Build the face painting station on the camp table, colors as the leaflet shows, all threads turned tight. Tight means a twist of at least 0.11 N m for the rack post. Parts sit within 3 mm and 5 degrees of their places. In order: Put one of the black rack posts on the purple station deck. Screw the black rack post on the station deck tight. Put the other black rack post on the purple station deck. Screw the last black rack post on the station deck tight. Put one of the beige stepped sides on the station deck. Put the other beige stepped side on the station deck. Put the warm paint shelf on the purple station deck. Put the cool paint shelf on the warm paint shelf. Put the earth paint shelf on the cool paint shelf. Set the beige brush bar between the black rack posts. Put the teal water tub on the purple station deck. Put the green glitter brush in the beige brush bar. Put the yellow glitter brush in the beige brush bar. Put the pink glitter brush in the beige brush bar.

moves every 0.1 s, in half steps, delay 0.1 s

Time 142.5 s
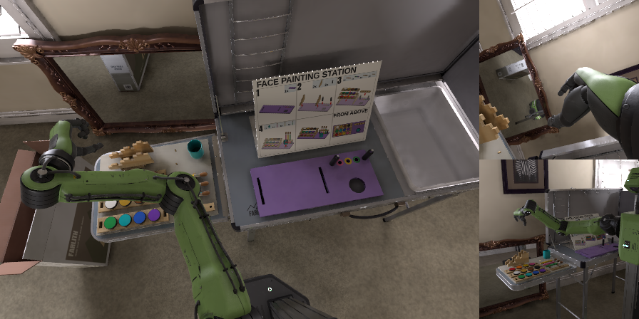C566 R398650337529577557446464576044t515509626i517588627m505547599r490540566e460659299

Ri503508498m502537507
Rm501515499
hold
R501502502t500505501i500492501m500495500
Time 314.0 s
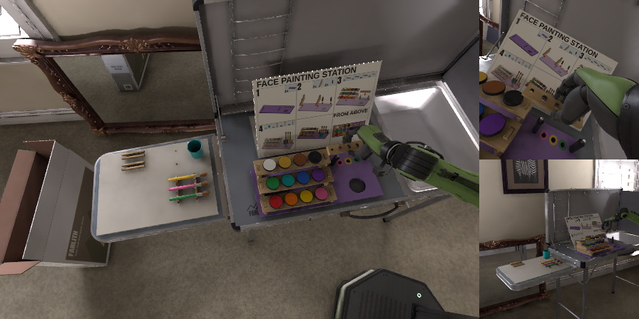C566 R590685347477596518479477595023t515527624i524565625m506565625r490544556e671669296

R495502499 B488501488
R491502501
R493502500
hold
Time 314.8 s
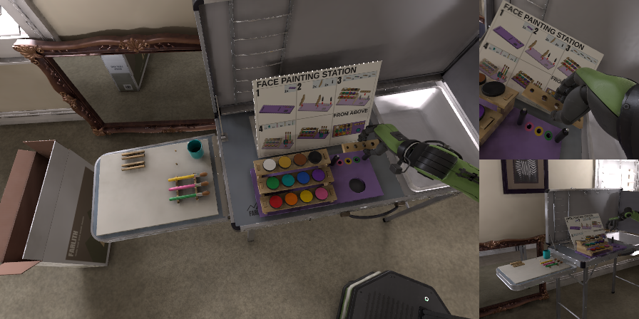C566 R599685348478596518482477596023t515527624i524565625m506565625r490544556e681669294

R500506504497502495500 B500500500
R500514507494504490500
R496524509487504482500
R493530511484504477500
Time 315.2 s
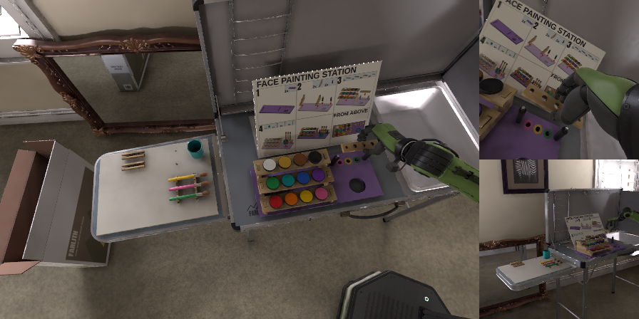C566 R599687349483597516483481597023t515527624i524565625m506565625r490544556e679669294

R492532507481504476500
R494530501479502477500
R496528498485500483500
R498526497490500492500
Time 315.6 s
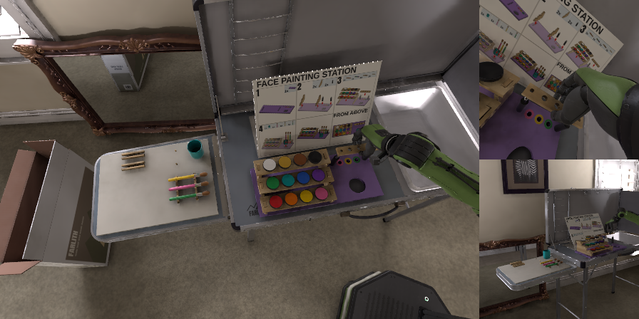C566 R598694349499600502483498598023t515527624i524565625m506565625r490544556e668668293

R499520498
R500512500
hold
hold
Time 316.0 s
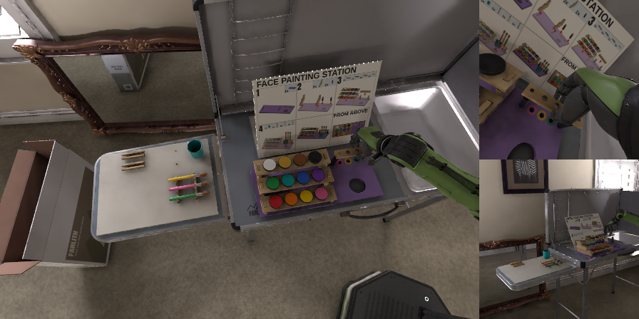C566 R598698349501600499483501599023t515527624i524565625m506565625r490544556e666668292

R500500500
hold
Rt501517495m500490496
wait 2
R500500500
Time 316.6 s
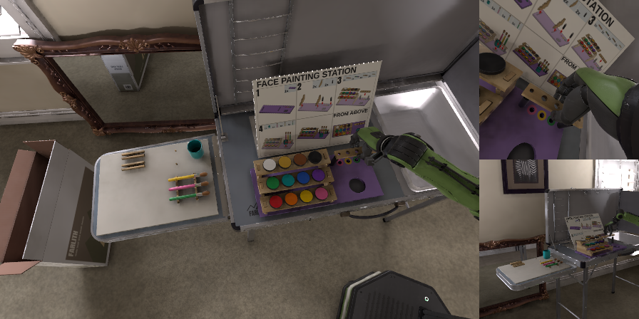C566 R598698349501600500483501599023t515527624i524565625m507565625r490544556e666668292

R500502500
R500506500
R500508500
R500508500
R500508500
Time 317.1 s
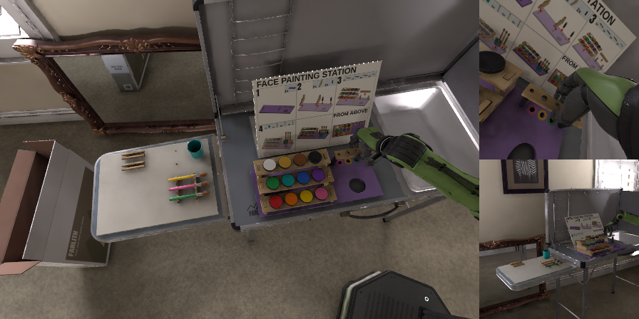C566 R598699349501600500483501598023t515527624i524565625m507565625r490544556e666669292

R499508498500500500500
R500510500
R500510500
R500510500500500500500
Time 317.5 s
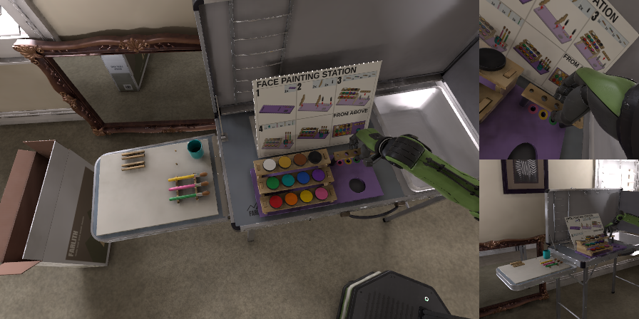C566 R598701349501600499483501598023t515527624i524565625m507565625r490544556e666669292

R500510500
R500510500
R500508500500500500500
hold
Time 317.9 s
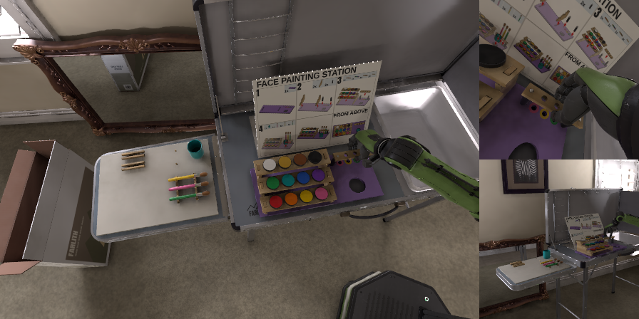C566 R598703349501600499482501598023t515527624i524564625m507564625r490544556e667669291

hold
Rt501509498i499496499m499496498
Rt500501500i500500501m500499500
Rt500499500i500502500m500502500
Rt500498500i500503500m501503500
R499504498t500497500i500504500m500504500
Rt500494500i500506500m500507500r500499502
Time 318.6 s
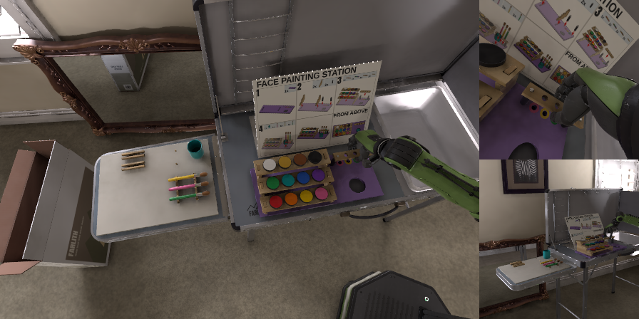C566 R598703349501600499483501598028t515524624i524567625m507567625r490544556e667669291

Rt500495500i500506500r500497506
Rt500497500r500497506
Rm499502501r500498507
Ri500501500
